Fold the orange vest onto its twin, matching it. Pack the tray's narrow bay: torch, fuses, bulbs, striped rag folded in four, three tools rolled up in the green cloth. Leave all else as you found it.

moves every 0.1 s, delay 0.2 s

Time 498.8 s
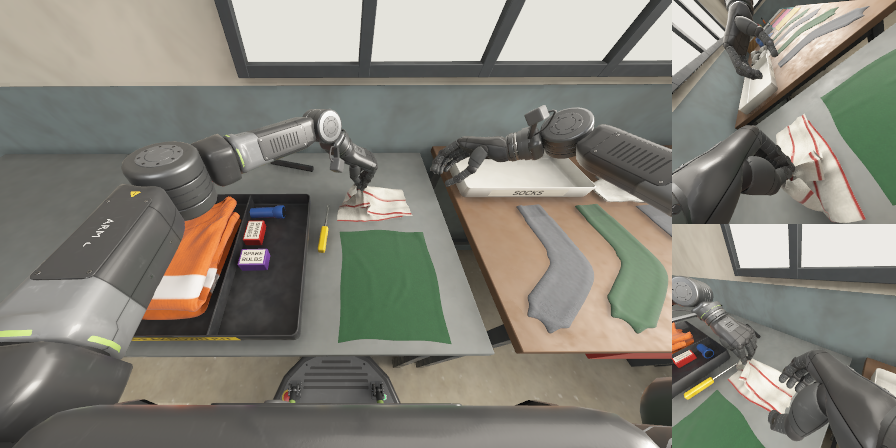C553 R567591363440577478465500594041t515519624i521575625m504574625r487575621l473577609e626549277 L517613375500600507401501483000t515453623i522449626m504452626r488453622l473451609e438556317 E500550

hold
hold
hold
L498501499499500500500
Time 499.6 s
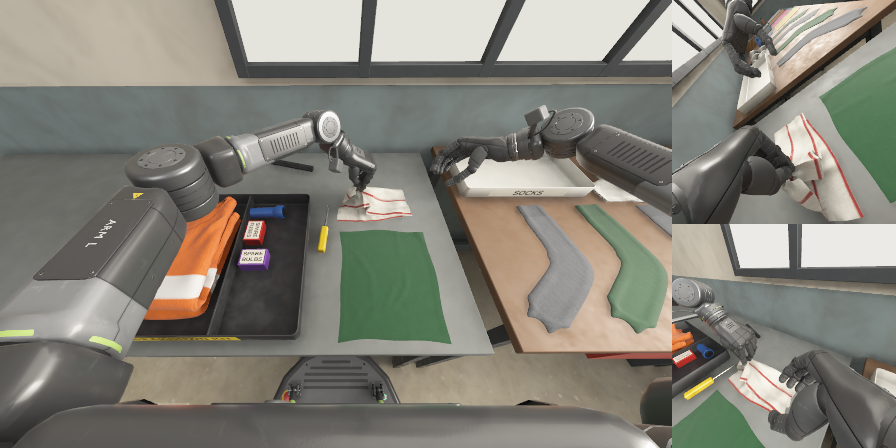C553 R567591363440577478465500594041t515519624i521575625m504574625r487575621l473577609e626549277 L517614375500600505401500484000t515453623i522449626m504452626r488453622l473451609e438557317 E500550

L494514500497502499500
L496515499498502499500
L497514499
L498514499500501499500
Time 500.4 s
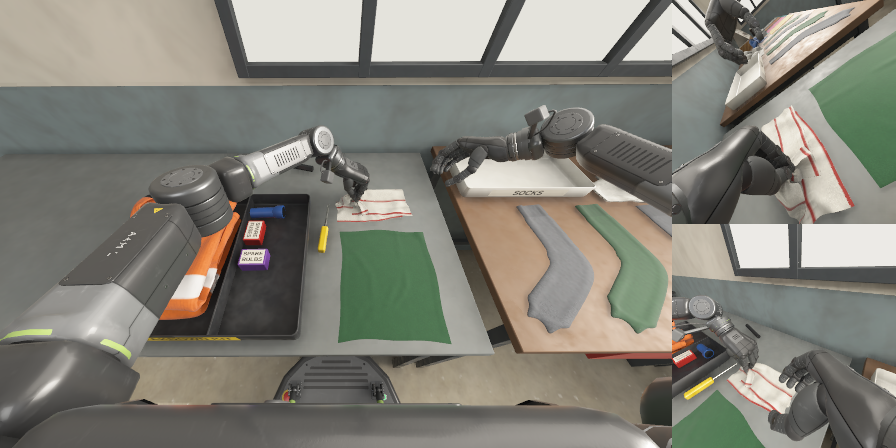C553 R567591363440577478465500594041t515519624i521575625m504574625r487575621l473577609e626549277 L514626375503600500401503488000t515453623i522449626m504452626r488453622l473451609e441565316 E500550

L498508499500500498500
L499503499500500499500
hold
hold
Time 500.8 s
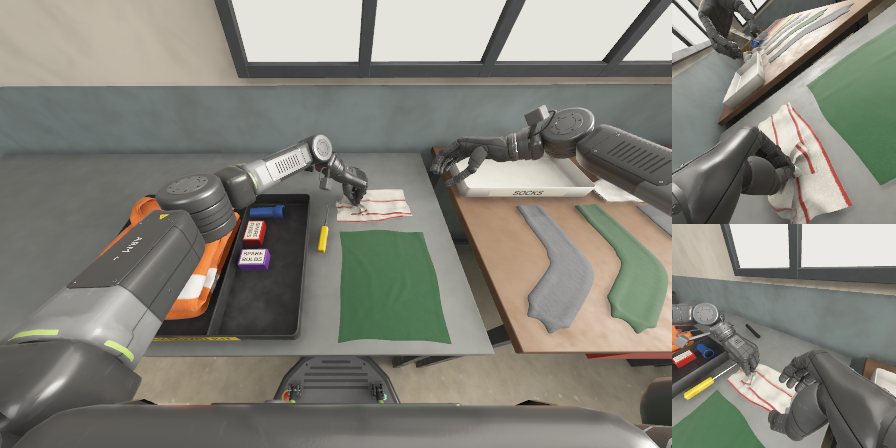C553 R567591363440577478465500594041t515519624i521575625m504574625r487575621l473577609e626549277 L514631375505600500401505488000t515453623i522449626m504452626r488453622l473451609e442569315 E500550

hold
L500499496500502498500
L500499494501504496500
L500499492501505495500
L500499493500505495500e498503499
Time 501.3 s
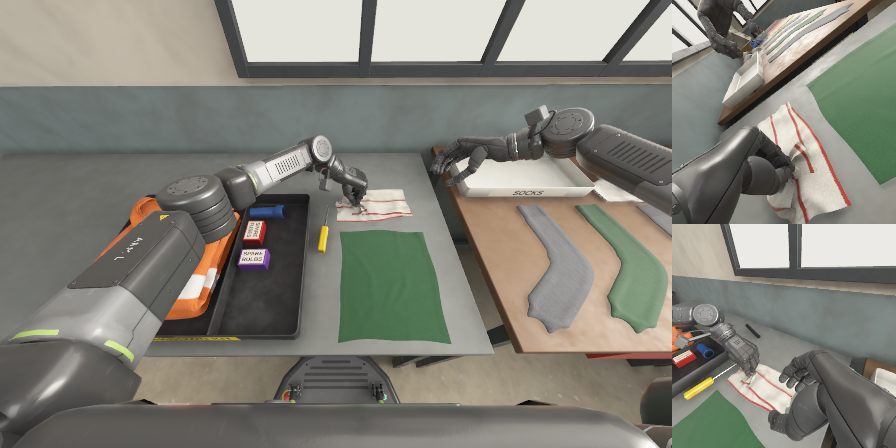C553 R567591363440577478465500594041t515519624i521575625m504574625r487575621l473577609e626549277 L515631374506600501401506490000t515453623i522449626m504452626r488453622l473451609e441570314 E500550

L501502494500504496500
L501504497
L501503498
hold
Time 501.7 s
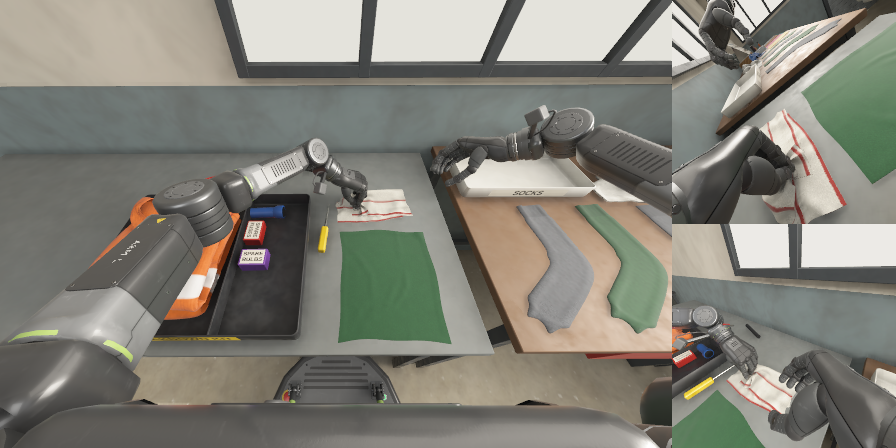C553 R567591363440577478465500594041t515519624i521575625m504574625r487575621l473577609e627549277 L515632372512599501401512496000t515453623i522449626m504452626r488453622l473451609e440572314 E500550

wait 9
L499499499
hold
hold
hold
hold
hold
hold
hold
L498500498t506466478i497522488m501510493r499497500l499497501
L497500498t502490494i499502498m500492499r499488501l497485502
L496500499500501501500t500522502i500479501m499473500r499469502l498472501
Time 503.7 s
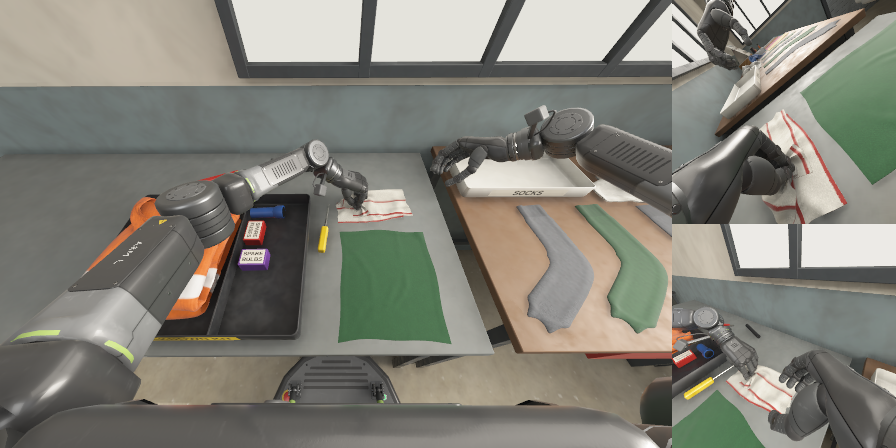C553 R567591363440577478465500594041t515519624i521575625m504574625r487575621l473577609e626549277 L515632372512599501401512496000t515453623i522449626m504452626r488453622l473451609e440572314 E500550

L496499499t499535503i501473500m498469501r500472501l500474500
L497498499500500501500t500535502i500477499m499477500r501484499
L496498499t500518500i499487499m500489499r501491498l502490498
L496498499500500501500t500506499
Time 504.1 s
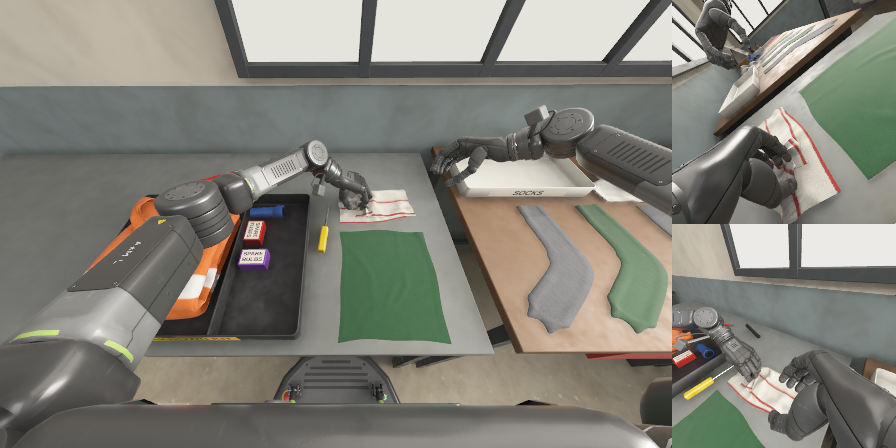C553 R567591363440577478465500594041t515519624i521575625m504574625r487575621l473577609e626549277 L514632372511599501401511497037t515477625i522426627m504424626r487424623l471423611e440572314 E500550

L495499499
L496499499500500501500
L496499499500500501500
L497499498500500501500
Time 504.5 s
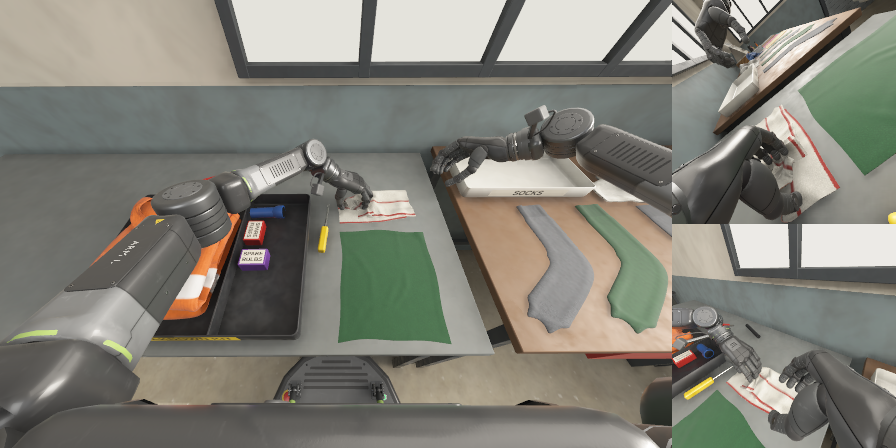C553 R567591363440577478465500594041t515519624i521575625m504574625r487575621l472577609e626549277 L513632372510600501401510497055t515488624i521419626m504418625r487418622l472415609e438571314 E500550

L496499498500500501500
L496499499500500501500
L496500499500500501500
L496500499500500501500
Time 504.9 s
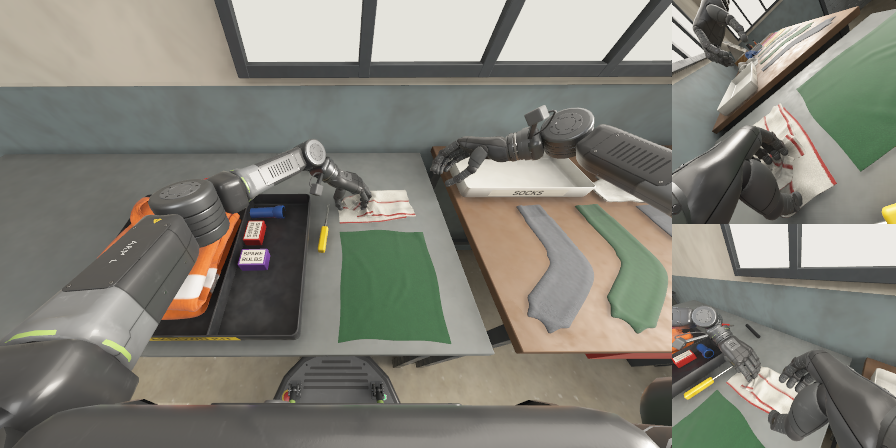C553 R567591363440577478465500594041t515519624i521575625m504574625r487575621l473577609e626549277 L512632372508600500400508497055t515488624i521419626m504418625r487418622l472415609e438571314 E500550

L496500499500500501500
L496500499500500501500
L496500499500500501500
L496500499500500501500
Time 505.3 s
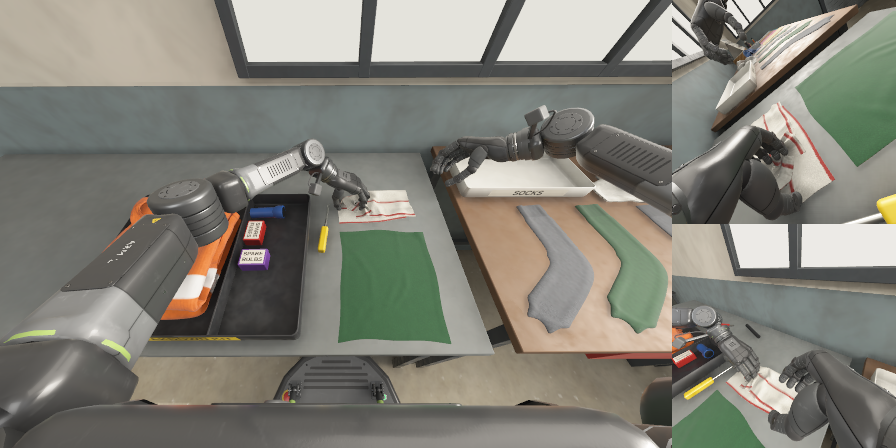C553 R567591363440577478465500594041t515519624i521575625m504574625r487575621l473577609e626549277 L510633372507600500400507497055t515488624i521418626m504418625r487418622l472415609e437571314 E500550

L496500499500500501500
L495500499500500501500
L495500499500500501500
hold
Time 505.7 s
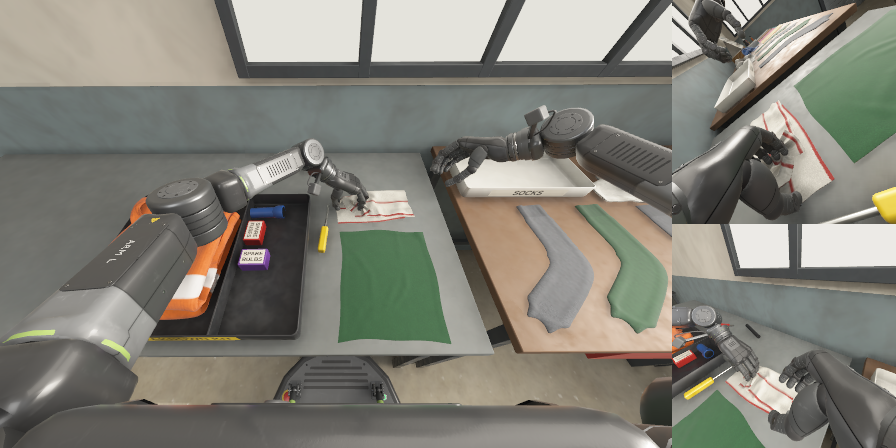C553 R567591363440577478465500594041t515519624i521575625m504574625r487575621l473577609e626549277 L509633372505600500400505497055t515488624i521418626m504418625r487418622l472415609e437571314 E500550

L498499499
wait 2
Li500500499
L499498499
L499496499t500501501
L500493498500500501500
L501488498500500502500
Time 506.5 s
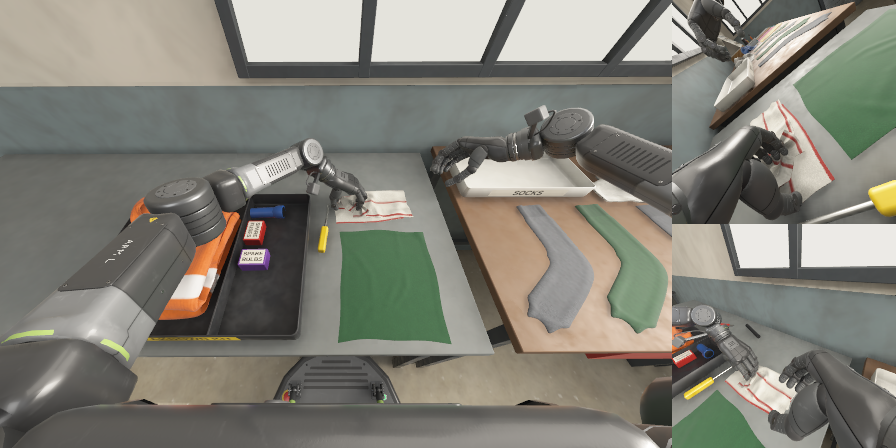C553 R567591363440577478465500594041t515519624i521575625m504574625r487575621l472577609e626549277 L508633372505600500400505497055t515488624i521419625m504418625r487418622l472415609e436570314 E500550

L501485498500500502500t500499499
L501484498500500502500t500499499
L500484497500500502500
L500485498i500500501
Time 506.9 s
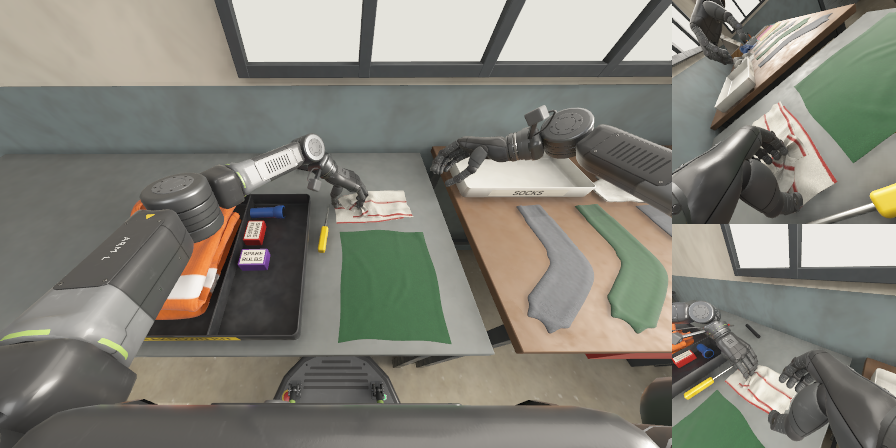C553 R567591363440577478465500594041t515519624i521575625m504574625r487575621l473577609e626549277 L509629372502600500400502497055t515488625i521419625m504418625r487418622l472415609e436567315 E500550

L500489498500500501500
hold
hold
hold
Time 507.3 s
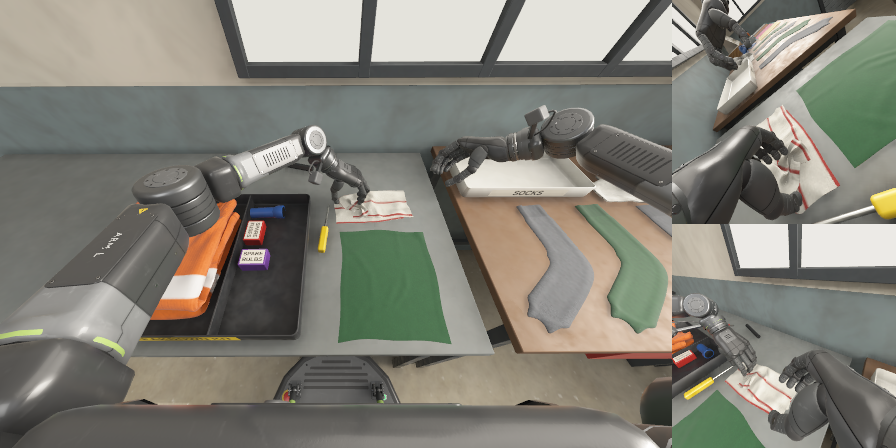C553 R567591363440577478465500594041t515519624i521575625m504574625r487575621l473577609e626549277 L509624371500600500400500497055t515488624i521418626m504418625r487418622l472415609e435565315 E500550

R497501501501499498500 L500498499t500497500i500503499m500503500r500503500l500503500
R494504503501498496500 L500497498t500491500i500508499m500508500r500508500l500509500
R491508505502496494500 L501496498t500488500i500512500m500512500r500512500l500512500
R489511507503494492500 L502496497t500489500i500512500m500512500r500512500l500512500
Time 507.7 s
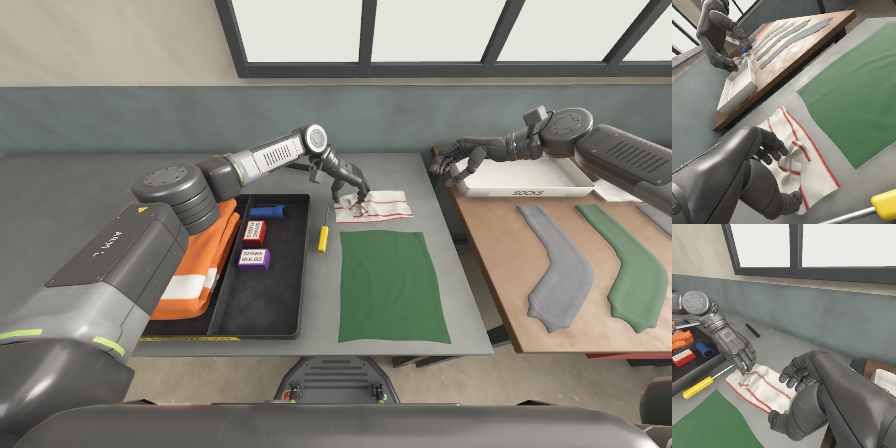C553 R567592364441578478464500593041t515519624i521575625m504574625r487575621l473577609e626549277 L509624371500600500400500497051t515486624i521421625m504419625r487419622l472418609e436565315 E500550

R487515510505493490500 L503496496t500490500i500511500m500512500r500513500l500512500
R484518512506492488500 L503495496t500491500i500512500m500512500r500513500l500512500
R482521512507491487500 L503496496t500490500i500505500m500505500r500506500l501506500
R481522512508491486500 L503497495t500497500i500505500m500505500r500504500l501504500
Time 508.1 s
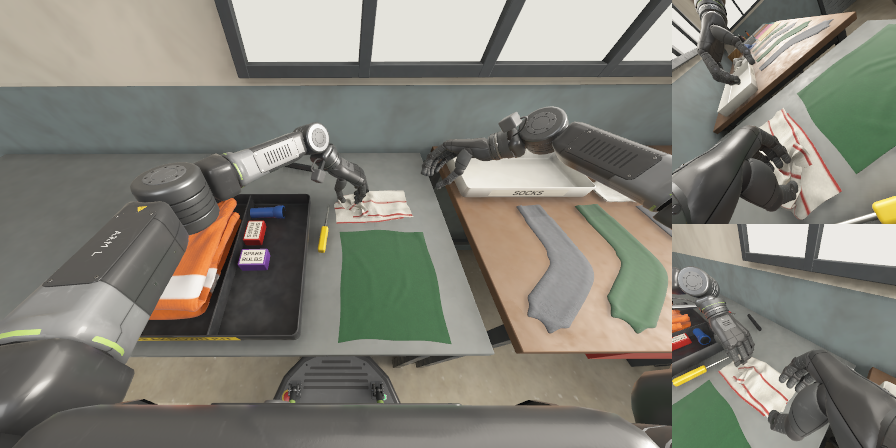C553 R562599368455586478456500590041t515519624i521575625m504574625r487575621l472577609e621550285 L511622370500600500400500497019t515471624i521437625m504437625r487438622l472436609e435564315 E500550

R481523511508492487500 L503498495t500497500m500503500
R481522511508493487500 L502498496t500496499i500503499m500502499
R481522510508493488500e483499518 L502499496t501483494i499509497m500504498
R480522509509493488500 L502500495500500501500t500499500i500501500m500501500
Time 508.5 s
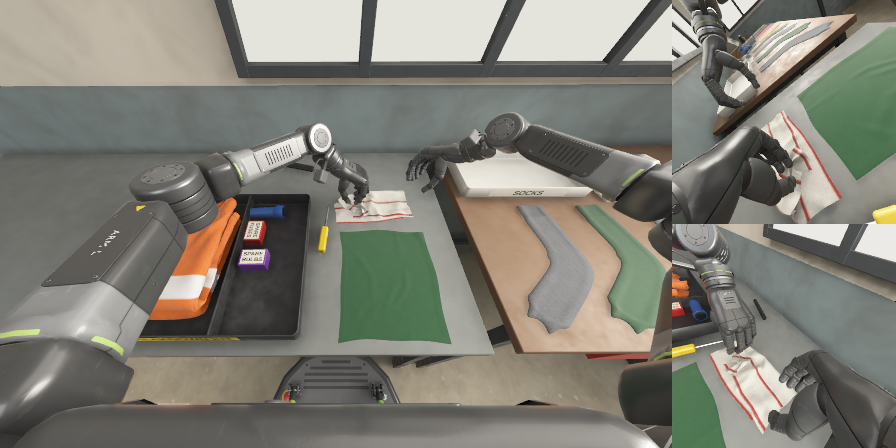C553 R557607372471594482447500584041t515519624i521575625m504574625r487575621l472577609e617550290 L512622369500600500400500497010t515466624i521442625m504442625r487442622l473440609e435564315 E500550

R479521509510493488500 L502501495t501492497i500504499m500503499
R479521508510493488500 L502502495500500502500t501491497i500505498m500503499
R481522507509494490500 L502505496500500502500t500503501i500499500m500499500
R483524506508495492500 L502506496500500502500t499507503i500496501m500497501
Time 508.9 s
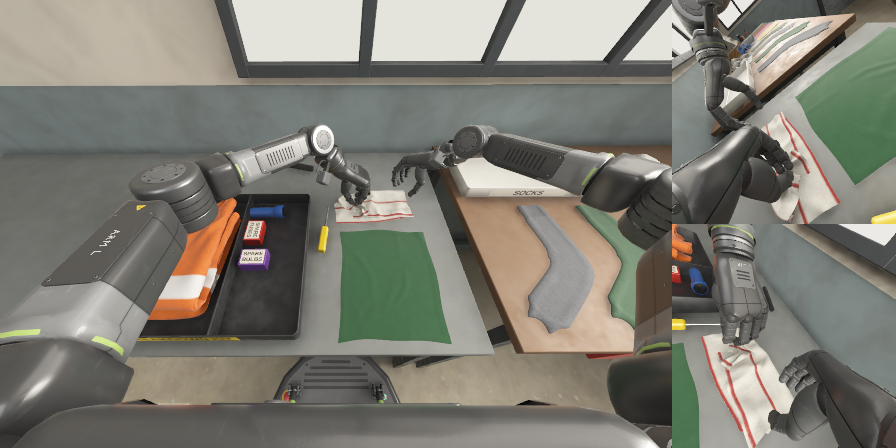C553 R549618377491599493437499578041t515519624i521575625m504574625r487575621l472577609e608550298 L513623367498600500400498497000t516456621i521446624m504445624r487442622l473440609e436563315 E500550

R489524503506497495500 L501506497i500497501
R495521501 L499506498m500499501
R499516499502500500500 L498505499e503500500
R499511499 L499504499
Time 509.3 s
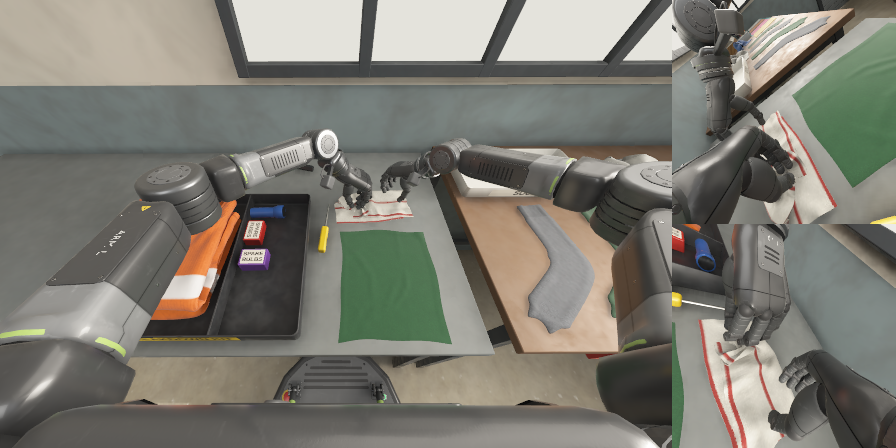C553 R545628380499600501434498575041t515519624i521575625m504575625r487575621l473577609e604554301 L514625367496600500400496497006t515463624i521443625m504442625r487442622l473440609e437564315 E500550

hold
R499501499
hold
hold
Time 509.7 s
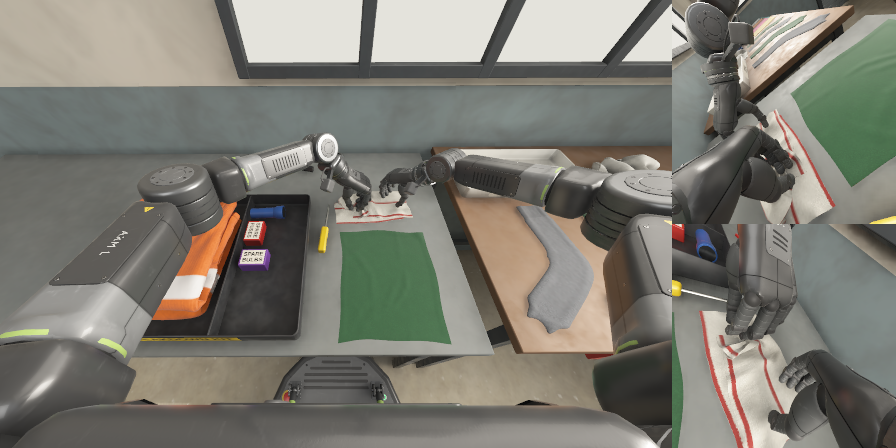C553 R545631380498600502434497575041t515519624i521575625m504574625r487575621l473577609e604556302 L514627367496600500400496497006t515463624i521443625m504443625r487442622l473440609e437565315 E500550

hold
R499499498
R499500499
R499502499
R499502499
R499503499
R499502499
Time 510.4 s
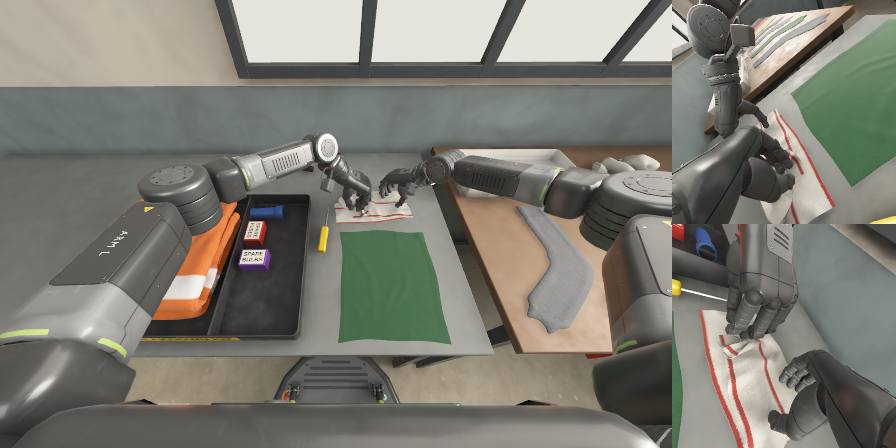C553 R545632380498600502434497575041t515519624i521575625m504575625r487575621l473577609e604556302 L514627367496600500400496497006t515463624i521443625m504443625r487442622l473440609e437564315 E500550

R499502499
R499502499
R499503499
hold
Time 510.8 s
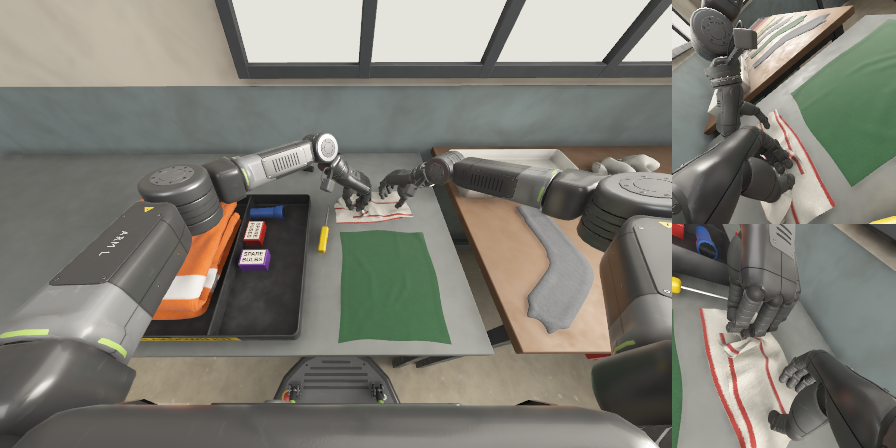C553 R545633380498600502434497575041t515519624i521575625m504574625r487575621l473577609e603557302 L514627367496600500400496497006t515463624i521443625m504443625r487442622l473440609e437564315 E500550

Rt501501501
Ri500499500r500498500l500498500
Rt501507500i500496500m500498500r500494500l500494500
Rt501512498i500493499m500497499
Rt501510498m500497499r500495500l500495500
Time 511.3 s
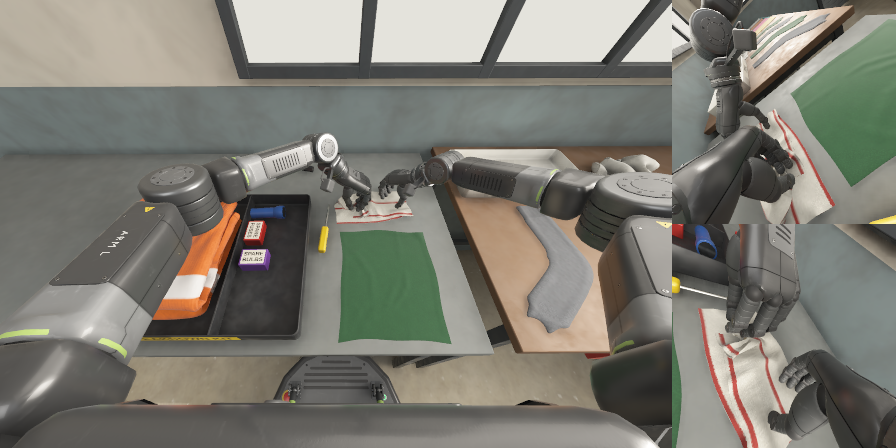C553 R545633380498600502434497575041t515518625i521574625m504574625r487574621l472576609e603557302 L514627367497600500400496497006t515463624i521443625m504443625r487442622l473440609e438565316 E500550

Rt500505499m500497500r500496500l500496500
R499502498t500500501
Rt500498501i500501501
Ri500500501r500498500l500498500
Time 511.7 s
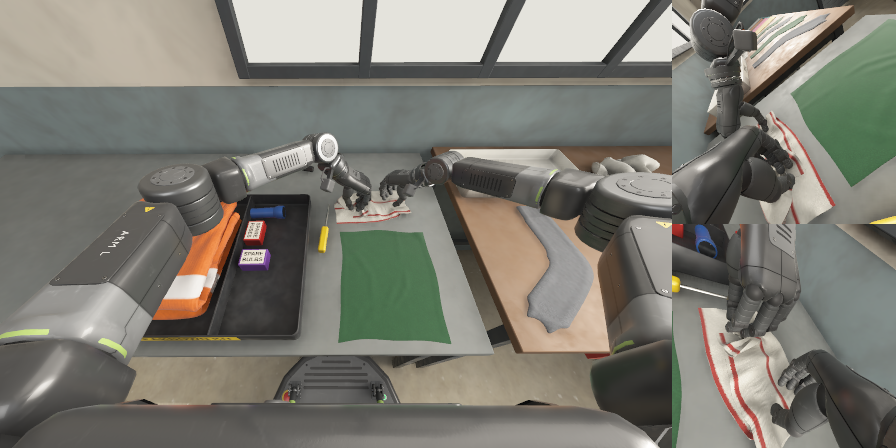C553 R545633380498600502434497575027t515528623i521568625m504571625r487567621l472569609e603557302 L514627367496600500400496497006t515463624i521443625m504443625r487442622l473440609e438565316 E500550

Rm500499500
Rr500498500l500498500
L499499499
Rt500498501 L499502499500500501500
L498506498500500503500
Rr500499500l500499500 L498508498500500503500
Ri500499500m500499501 L498508498500500503500
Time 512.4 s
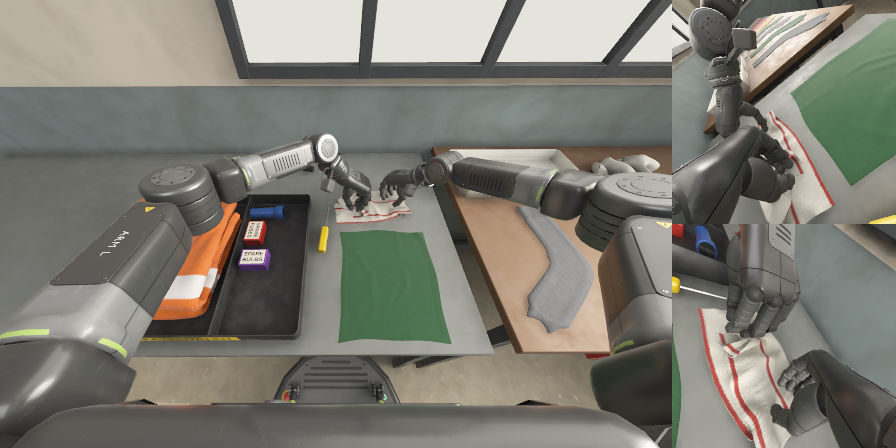C553 R544633380498600502434497575026t515527624i521568626m504569625r487564621l472566609e603557302 L514628367496600500400496497006t515463624i521443625m504443625r487442622l473440609e438565316 E500550

L498508498500500503500
Rt500499500r500499500l500499500 L498508498500500504500
Ri500499500m500498500 L498505498
Rr500499500
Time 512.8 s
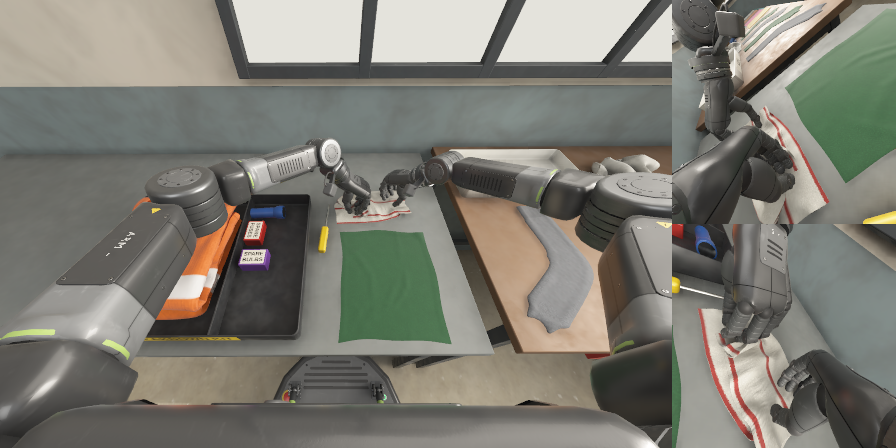C553 R544633380498600502434497575026t515527624i521567626m504568626r487563621l472565609e603557302 L513632366490600499401490497006t515463624i521443625m504443625r487442622l473440609e440566316 E500550

hold
Rl500499500
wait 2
R500503498 L499499500
L499500500
L499501499
hold
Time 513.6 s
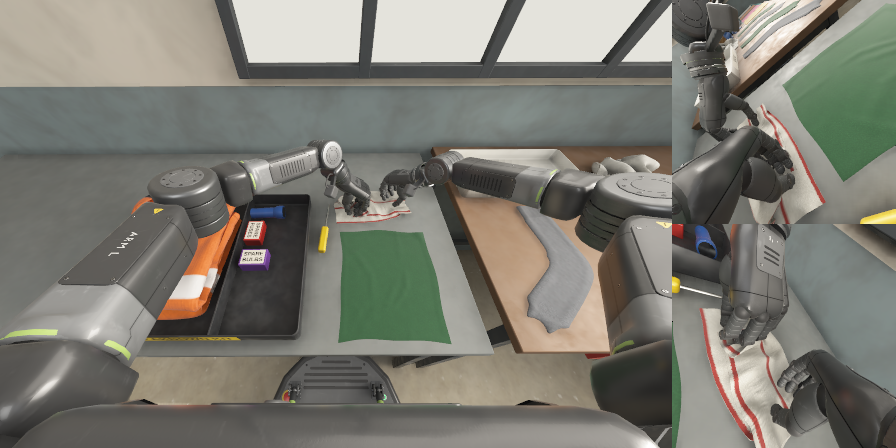C553 R544633380498600502434497575024t515527623i521567626m504567626r487562621l472563609e603557302 L513633366489599499401489497006t515463624i521443625m504443625r487442622l473440609e440566316 E500550

L499501499
hold
hold
hold
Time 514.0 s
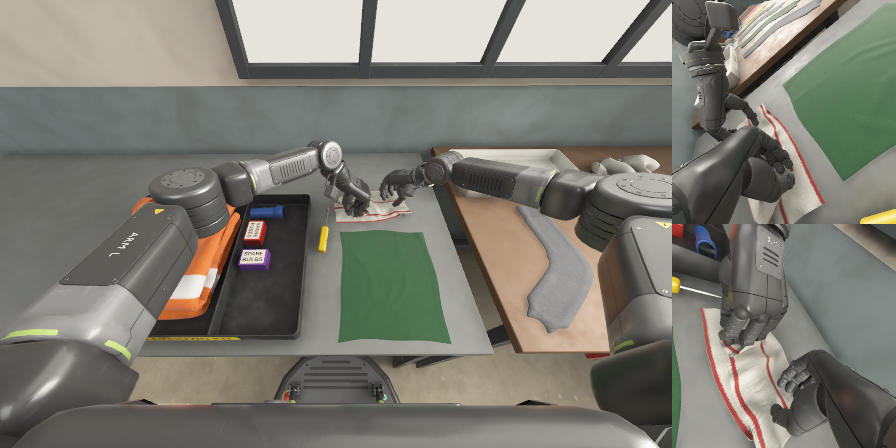C553 R544633380498600502434497575024t515527623i521567626m504567626r487562621l472563609e603557302 L513633366489599500401489497006t515463624i521443625m504443625r487442622l473440609e440566316 E500550

Lr500500499
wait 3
L498500499r500500501
L497500499
L496500499i500500501
L494499499
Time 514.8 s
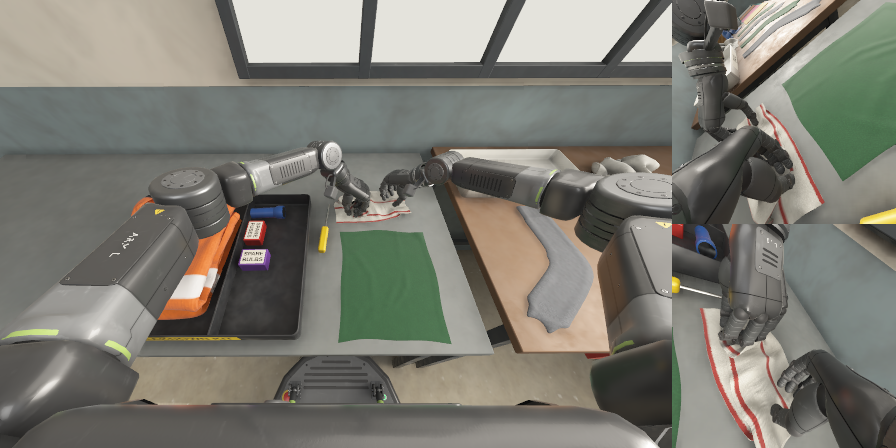C553 R544633381498600502434497575024t515527623i521567626m504567626r487562621l472563609e603557302 L513633366489599499401489497006t515463624i521443625m504443625r487443622l473440609e440566316 E500550

L493500498r500499500
L492500498
L493500498
L493499498i500500499
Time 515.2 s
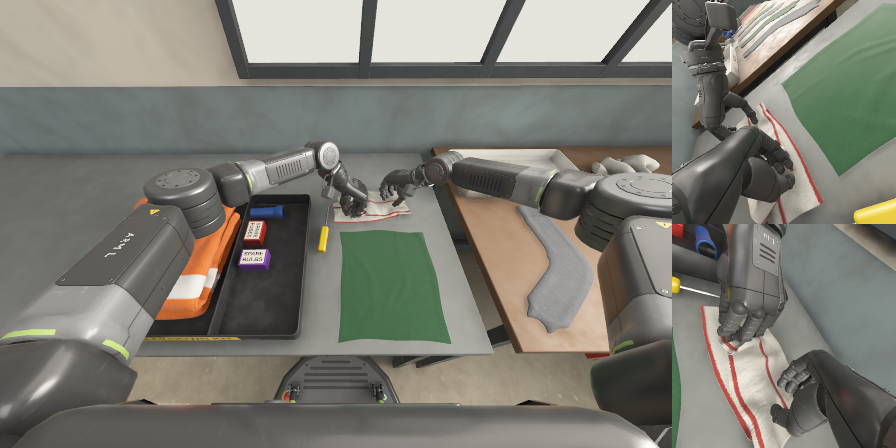C553 R544633381498600502434497575024t515527623i521567626m504567626r487562621l472563609e603557302 L511633366490599500401490497006t515463624i521443626m504443625r487442622l473440609e438566315 E500550

L493500498
L493499498
L493499497
L493499497
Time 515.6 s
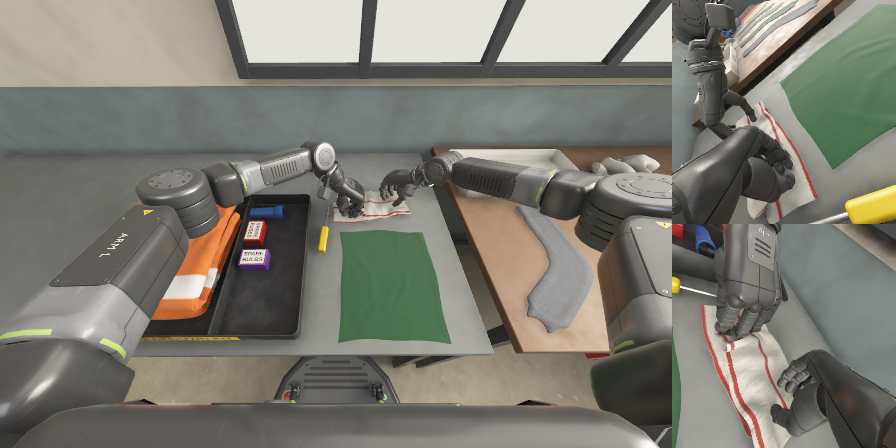C553 R544633381498600502434497575025t515527623i521566626m504567626r487562621l472563609e603557302 L508633365489599499401489497006t515463624i521443625m504443625r487442622l473440609e436566315 E500550

L493499498
L494499498
L494500497
L494500497
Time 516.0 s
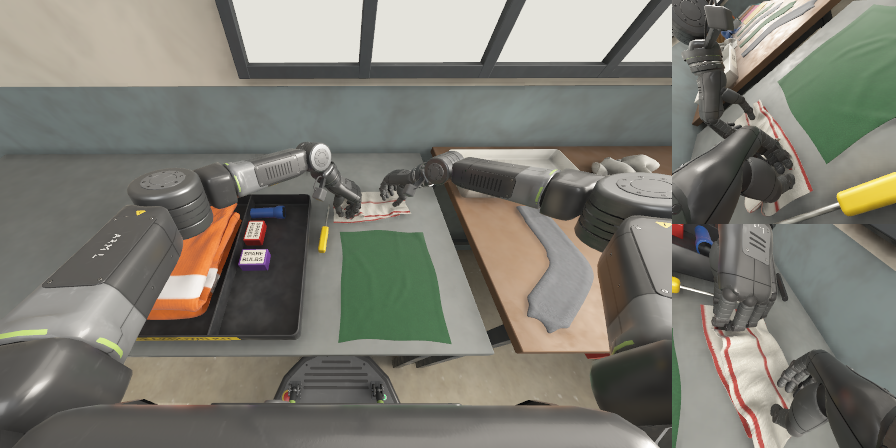C553 R544633380498600502434497575025t515527623i521566626m504567626r487562621l472563609e603557302 L506633365489599499401489497006t515463624i521443625m504443625r487442622l473440609e433566315 E500550

L493500497
L493500497
L494500497
L494500497
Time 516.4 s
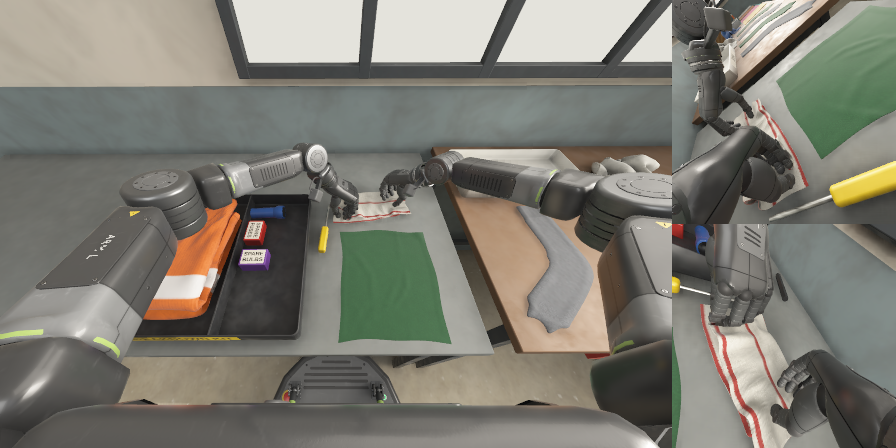C553 R544633380498600502434497575025t515527623i521566626m504567626r487562621l472563609e603557302 L504633364489599500401489497006t515463624i521442625m504443625r487442622l473440609e430566314 E500550

L493500497
L493500497
L494500496
L495500497i500501501
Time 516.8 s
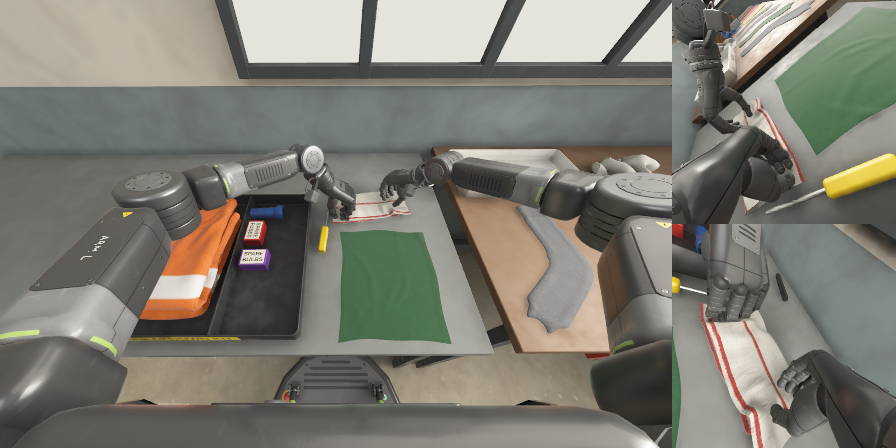C553 R544633381498600502434497575024t515527623i521566626m504567626r487562621l472563609e603557302 L501633363489599499401489497006t515463624i521442625m504443625r487442622l473440609e427566314 E500550

hold
L498500499
Li500502499
hold
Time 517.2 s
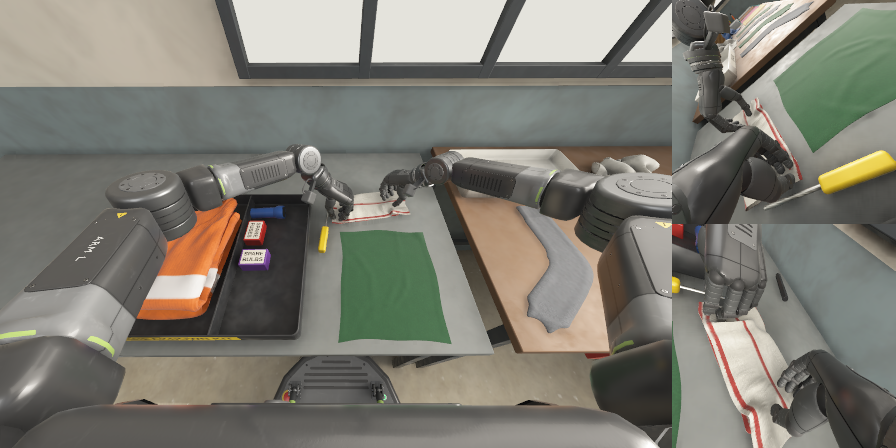C553 R544633381498600502434497575024t515527623i521566626m504567626r487562621l472563609e603557302 L500633362490599499401490496006t515463624i521442626m504443625r487442622l473440609e426566314 E500550

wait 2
L499497499
L499493499
L499489500
L499485502i500499500
L499487507
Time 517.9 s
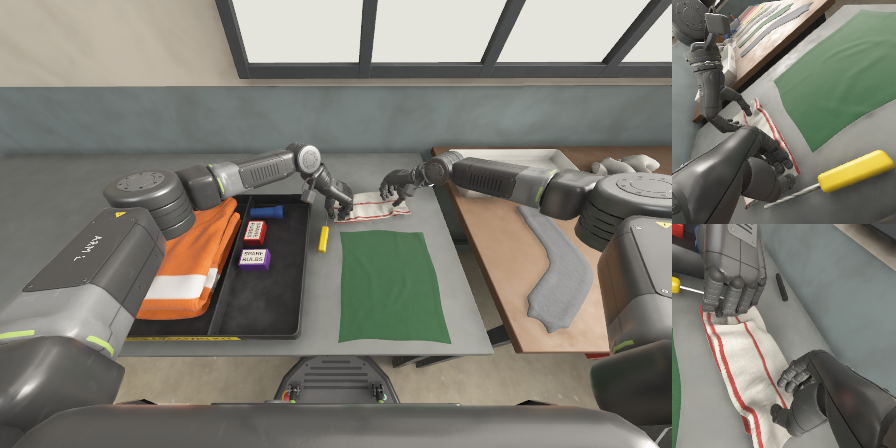C553 R544633381498600502434497575024t515527623i521566625m504567626r487562621l472563609e603557302 L500632362489599499401489496005t515463624i521444625m504443625r487442622l473440609e426566314 E500550

L500490511501499500500
L501494513
L501496514500498500500
L500497515
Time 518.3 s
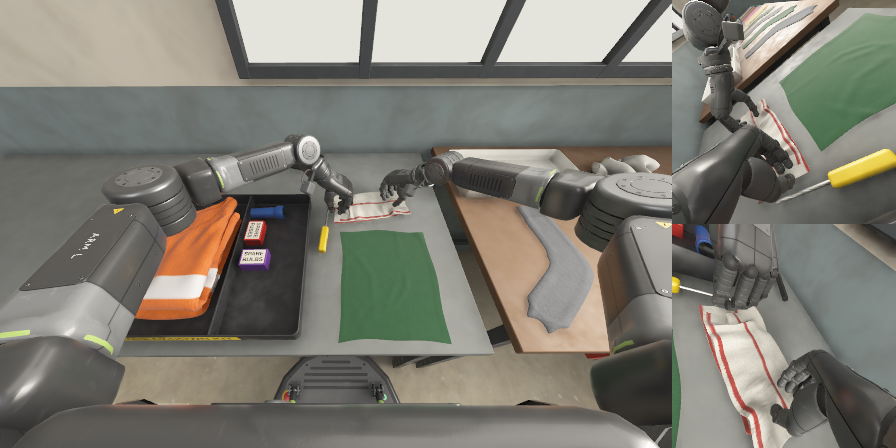C553 R545633381498600502434497575024t515527623i521566625m504567626r487562621l472563609e603557302 L500628365489599500401489496006t515463624i521443625m504443625r487442622l473440609e427564314 E500550

L501498514500498500500
L500499512
L500499508
L499499504
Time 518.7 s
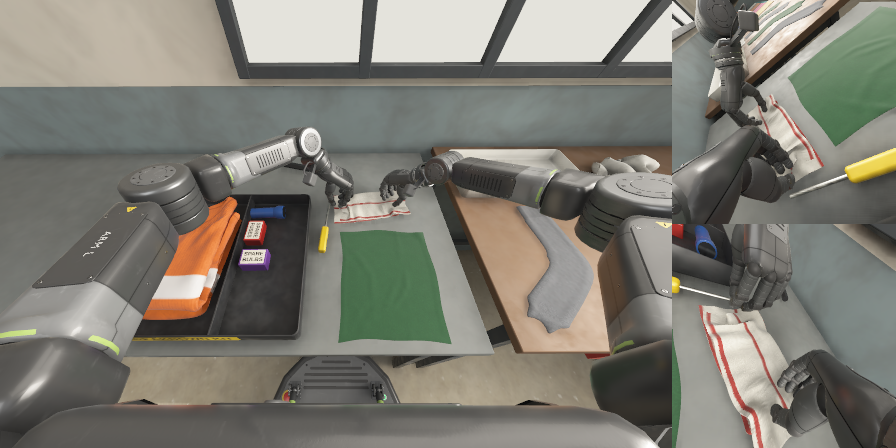C553 R544633380498600502434497575024t515527623i521566625m504567626r487562621l472563609e603557302 L501627372489599499401489493006t515463624i521443625m504443625r487442622l473440609e433564315 E500550

hold
hold
L503500497
L506502494500499499500
L507503492
